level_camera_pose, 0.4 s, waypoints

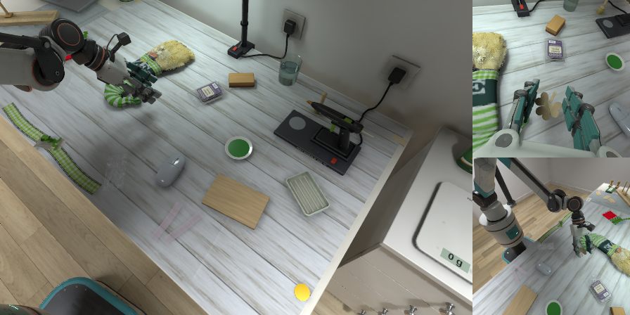R -262 603 607, 55 81 20, 33 0 -94, 56. Camera 1463, 0 86 51, 100 0 0
R435651402555581520533500406056

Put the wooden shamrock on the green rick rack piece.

R402648387556581519532500405050
